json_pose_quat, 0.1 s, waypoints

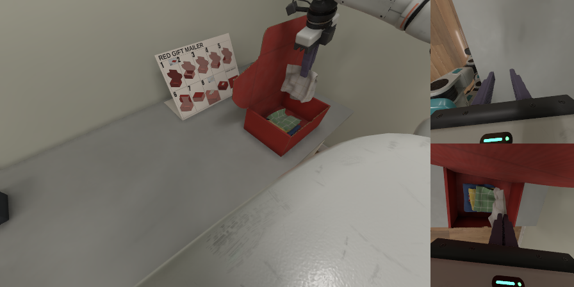R 427 -661 269, 2 -29 -96, 6 -96 29, 2. L 319 321 163, 1 -18 -98, 100 6 0, 40. Base. Head -36 50. Camera 132 -45 581, 52 -38 -76, -59 -81 0
{"right": {"position": [0.427, -0.661, 0.269], "rotation": [0.146, 0.989, 0.031, 0.004], "gripper": 0.002}, "left": {"position": [0.319, 0.321, 0.163], "rotation": [0.065, 0.684, 0.724, -0.060], "gripper": 0.040}, "base": [0.000, 0.000, 0.000], "head": [-0.627, 0.871]}

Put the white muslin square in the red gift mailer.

{"right": {"position": [0.428, -0.676, 0.245], "rotation": [0.145, 0.989, 0.030, 0.004], "gripper": 0.001}, "left": {"position": [0.318, 0.321, 0.162], "rotation": [0.062, 0.685, 0.724, -0.056]}, "head": [-0.620, 0.872]}
